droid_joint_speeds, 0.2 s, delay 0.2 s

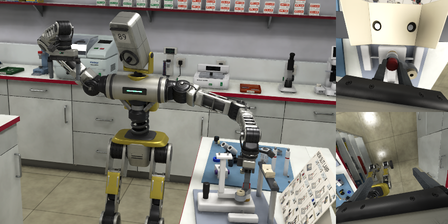R joints -5 131 43 104 -39 105 -140, 301 -269 483, 0 0 -100, 0 -100 0, 110. L joints 59 71 -59 69 -99 89 82, 436 542 127, -1 -1 -100, 100 -6 -1, 29. Torso joints 422. Base. Camera 1959 425 846, -95 -13 -28, -15 99 4

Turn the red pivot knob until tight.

[0.00, 0.00, 0.00, 0.00, 0.00, 0.00, 0.00, 0.00, 0.02, -0.01, -0.02, -0.01, -0.01, 0.02, -2.00, 0.82, 0.000, 0.000, 0.000, 0.00]
